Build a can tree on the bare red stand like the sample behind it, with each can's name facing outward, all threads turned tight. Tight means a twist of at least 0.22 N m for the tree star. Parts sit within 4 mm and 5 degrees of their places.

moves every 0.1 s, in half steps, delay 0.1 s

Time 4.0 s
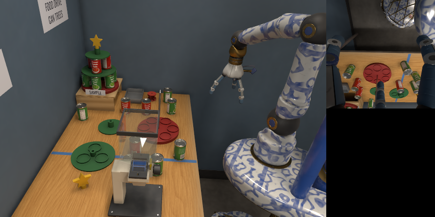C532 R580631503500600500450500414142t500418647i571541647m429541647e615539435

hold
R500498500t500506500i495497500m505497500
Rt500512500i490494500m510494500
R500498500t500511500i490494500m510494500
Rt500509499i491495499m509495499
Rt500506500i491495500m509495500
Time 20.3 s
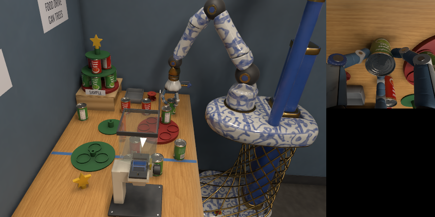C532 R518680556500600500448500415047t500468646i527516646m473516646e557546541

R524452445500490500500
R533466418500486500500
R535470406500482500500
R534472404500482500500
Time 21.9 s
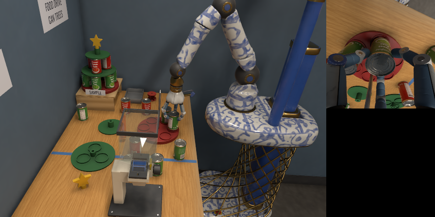C532 R519672508501600500479500402047t500468646i527516646m473516646e561540518

R501500502501498502500
R502502504
R501506502
R500512500
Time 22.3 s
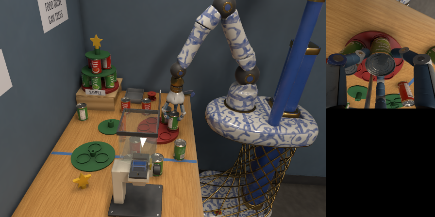C532 R519672509500600500480500402047t500468646i527516646m473516646e561539518

R500516500i487491495
R500514500
hold
R501502502
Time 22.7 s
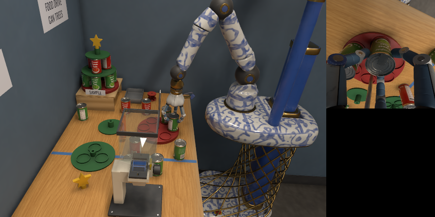C532 R519675509500600500480500402047t500468646i527516646m473516646e559541518

hold
hold
R500498500
hold
R500500500
hold
R500498500
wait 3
R500500500t500509497i490493496m510492496
Rt500503499i497498499m503498499
Rt500499500i501500500m499500500
Rt500499500i501501500m499501500
Rt500498500i502501500m499501500
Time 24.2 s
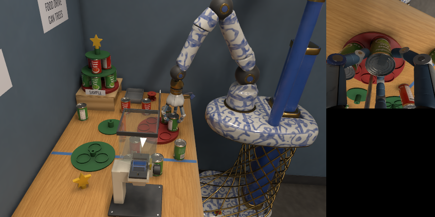C532 R519675509500600500480500402050t500467646i528516646m471517646e559541518

Rt500498500i502501500m499501500
Rt500498500i502501500m498501500
hold
R500494500t500499500
R500472500t500499500i501501500m499501500
R501448497t500496500i504502500m497502500
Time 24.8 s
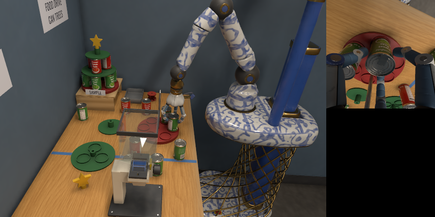C532 R519675509500600500480500402055t500464646i531518646m469518646e559541518

R497428486500498500500t500493500i506504500m494503500
R492426466500494500500
R482456438502486499500
R474490414502480499500
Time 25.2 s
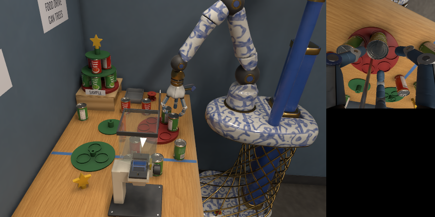C532 R518661505499600500482500402066t500458646i535521646m464520646e570535518

R472508404499480498500
R473510404497480499500i501500501
R474510405498478501500
R473510404498478501500
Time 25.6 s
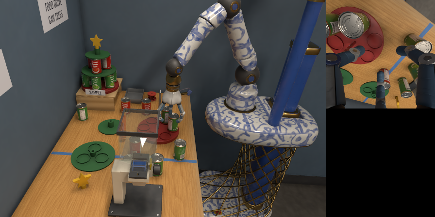C532 R513660485500600501497501400069t500457646i537522646m463521646e563539511

R473512404498480501500
R474512405500480500500
R474510405500480500500
R473510404498480501500
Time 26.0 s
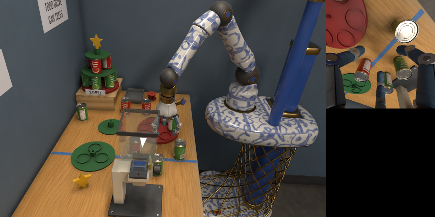C532 R507663464500600501513501401070t500457646i537522647m463521646e554546502

R473510404496480502500
R473510408498480501500
R478508426499484503500
R486506446499488503500
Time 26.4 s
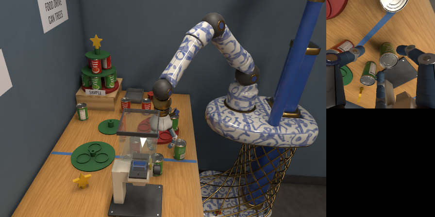C532 R501665443501600501528500404070t500457646i537522647m463521646e547555492

R494502471498494501500
hold
hold
hold
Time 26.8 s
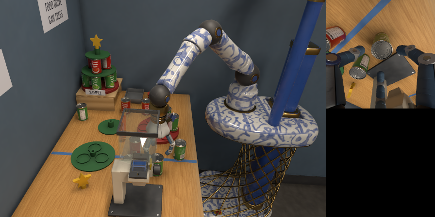C532 R500666436500600500533500406070t500457646i537522647m463521646e545559488

hold
R503528501
R506554499500502500500
R504560498
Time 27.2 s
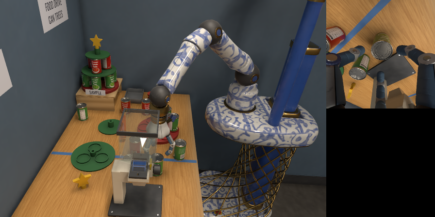C532 R500668436500600500533500406070t500457646i537522647m463521646e544560488

R503554501
R501532502
hold
hold
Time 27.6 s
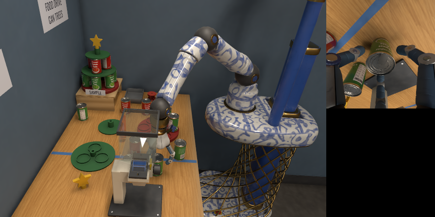C532 R500679436500600500532500405070t500457646i537522647m463521646e541565485

Rt500502501i497498500m502499501
R500500500t500508501i493496500m507496501
Rt500512500i489494500m510494500
Rt500512500i489494500m511494500
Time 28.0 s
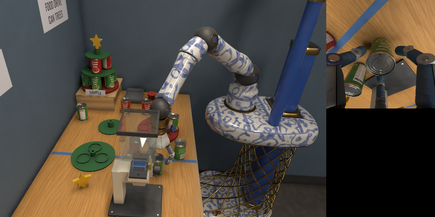C532 R500679436500600500532500405061t500462647i534519647m466519647e541565485

Rt500504499i494497499m506497499
Rt500508497i490494496m511494496
Rt500513495i483490493m517490493
Rt500514495i482489492m518490492
Ri483490493m517490493
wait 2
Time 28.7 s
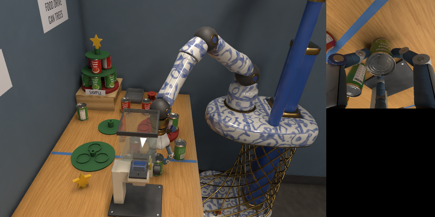C532 R500680436500600500532500405047t500468646i527516646m473516646e541565485

R503476510500506500500
R506456524500518500500
R508462552498542501500
R511478580500562500500
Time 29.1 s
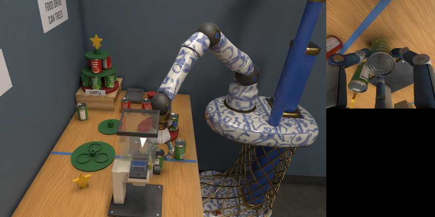C532 R501674439500600500522500403047t500468646i527516646m473516646e543562487

R513486592499572498500
R515490596499574498500
R517492595500574500500
R516490593502574499500
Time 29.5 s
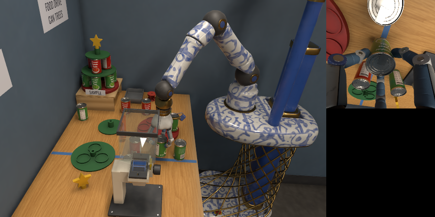C532 R504672459500600499469499405047t500468646i527516646m473516646e549552495

R515490591501574497500
R514490594499572498500
R514490594500572500500
R516494588502570499500
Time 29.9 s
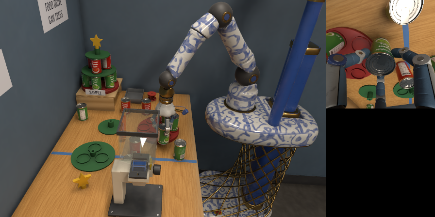C532 R507670480500600499423499437047t500468646i527516646m473516646e555545501

R511506566502552499500
R507516541502532499500
R503512519502516499500
hold
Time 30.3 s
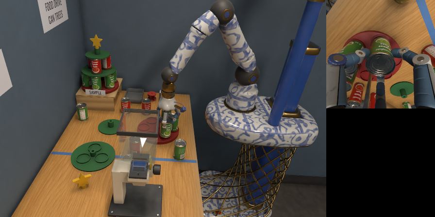C532 R509672493500600500406500467047t500468646i527516646m473516646e557543505

R500498500i484489493m516490493
hold
hold
hold
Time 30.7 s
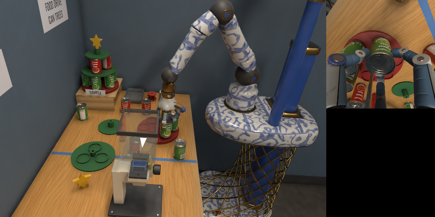C532 R509672493500600500405500468047t500468646i528516646m473515646e557543505

R502502499
R502508499
R500512500
R500512500
R500512500
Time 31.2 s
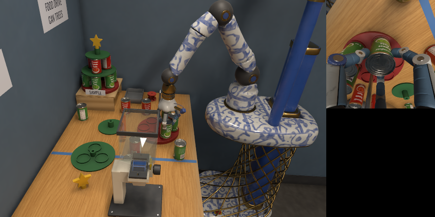C532 R510674493500600500405500468047t500468646i528515646m473515646e556544504

hold
hold
R500498500
hold
hold
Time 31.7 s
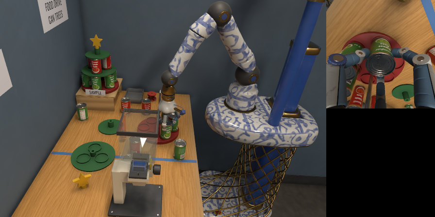C532 R510675492500600500405500468047t500468646i528516646m473515646e555545504

hold
R500500500t500512496i486491494m513491494
Rt500505499i494496498m506496498
Rt500499500i501500500m499500500
Ri501500500m499500500
Rt500498500i501501500m499501500
Rt500498500i502501500m499501500
Rt500497500i503501500m498501500
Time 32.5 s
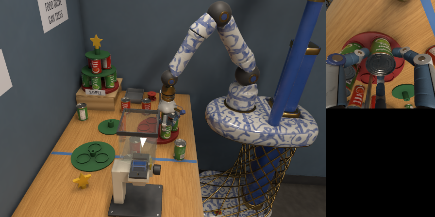C532 R509675492500600500405500468052t500466646i529517646m471517646e555545504

Rm498501500
Ri502501500m498501500
Rm498501500
R500498500t500498500i501501500m498501500
R501476502t500494500i505503500m494503500
R502448499i505503500
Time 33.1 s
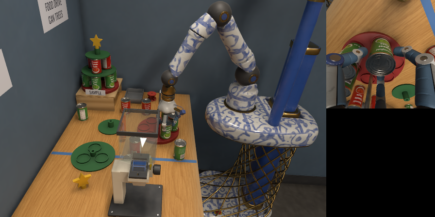C532 R510675492500600500405500467059t500462646i533518647m468519646e555545504

R509430487
R518426469500504500500
R529456443500506500500m499501500
R540500419499508498500
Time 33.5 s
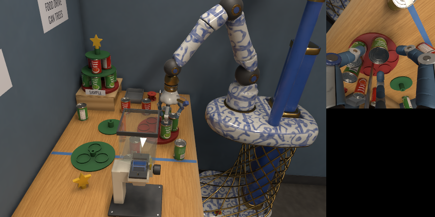C532 R512660488500600500405500469069t500458646i537521646m463521646e565539506

R545524408499510498500
R545526408500512500500
R540520419498512501500
R532518434497508499500
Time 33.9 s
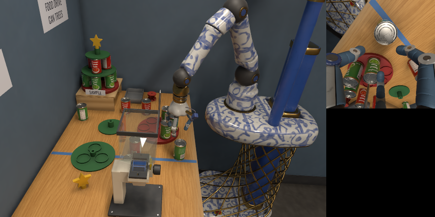C532 R522664468500600501403500477069t500458646i537521646m463521646e568539497

R519510463
hold
R500500500
hold
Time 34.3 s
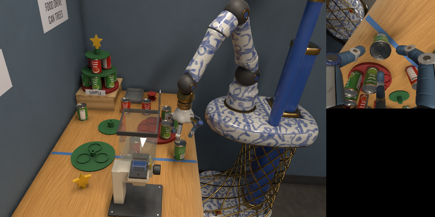C532 R525666461500600500402500479069t500458646i537521646m463521646e568541493

hold
hold
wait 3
R500526500501502502500
R502552499501504502500
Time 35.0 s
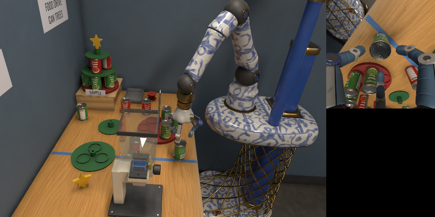C532 R525666461500600500402500479069t500458646i537521646m463521646e568541493

R504560498
R503552501
R501530502
hold
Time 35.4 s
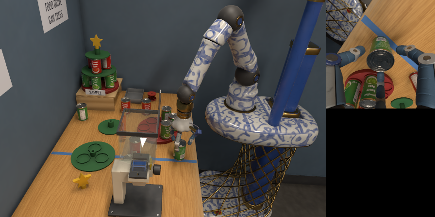C532 R526678461500600500402500481069t500458646i537521646m463521646e562546487

hold
Rt500502500i498499500m502499500
R500500500t500508500i493496500m507496500
Rt500512500i490494500m510494500
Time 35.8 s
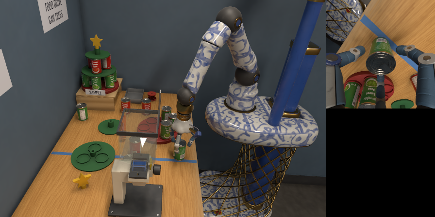C532 R526679461500600500402500481069t500458646i537521646m463521646e561547487

Rt500512500i490494500m510494500
Rt500502500i497499500m503499500
Rt500505498i492496497m507496497
Rt500510496i486491494m513492495
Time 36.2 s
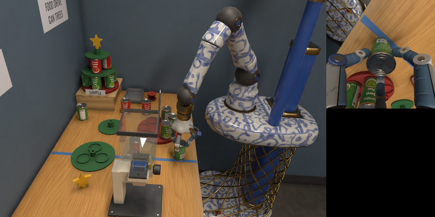C532 R526679461500600500402500481050t500468647i529517647m471516647e561547487

Rt500513495i483489493m517490493
Rm516491494
Rm515492494
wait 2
R494468501
R483440506500494500500
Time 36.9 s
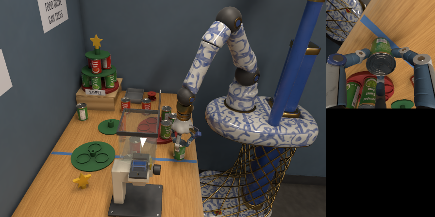C532 R526679461500600500402500481047t500469646i528516646m473515646e561547487

R455446521500468500500
R423468535502442499500
R406486544502430499500
R403494547500426500500
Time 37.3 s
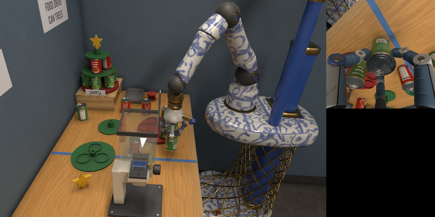C532 R513669467500600500412500453047t500469646i528516646m473515646e560544494

R413498549500424500500
R424500554500424500500
R441498573501428502500
R459500588501436502500
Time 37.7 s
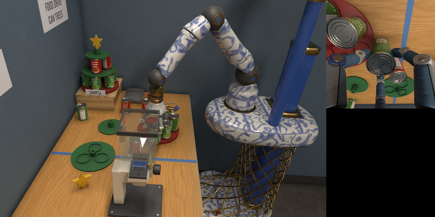C532 R495669478501600500451500413047t500469646i528516646m473515646e549550504

R480510575500450500500
R494518550500466500500
R499512525501484502500
R502504508501496502500
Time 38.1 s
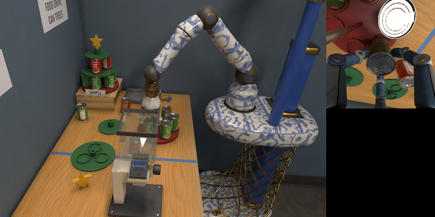C532 R491672493500600500483500402047t500469646i528516646m473515646e545551515

hold
hold
R499498498
R498500496
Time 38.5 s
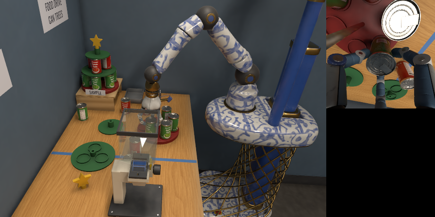C532 R491672493500600500483500401047t500469646i528516646m473515646e545551515

R498506496t500512496i485489493
R499512498
R500514500
R500512500
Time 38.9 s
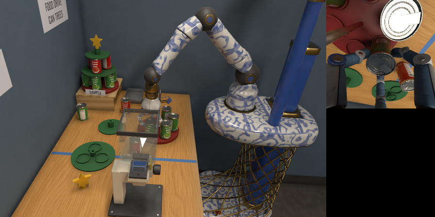C532 R490674492500600500483500401047t500469646i528515646m473515646e544552515

R500506500
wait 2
R503502501t500506499i492495498m507496498
Rt500500501i500500501m501500500
Rt500499500i501500500m499500500
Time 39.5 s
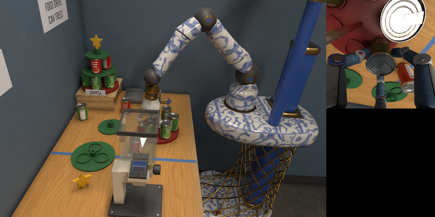C532 R490675492500600500483500401047t500468646i528515646m473515646e543553515

Rt500499500i501500500m499501500
R500502500t500498499i502501499m499501500
Rm499501500
Rt500498500
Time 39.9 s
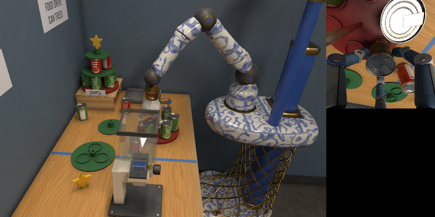C532 R490675492500600500483500401052t500466646i530516646m471517646e543553515

Rt500499500m499501500
R500484500t500494500i505503500m495503500
R499454498t500493500i506504501m493504500
R493440481500498500500
R479448455500494500500t500497501
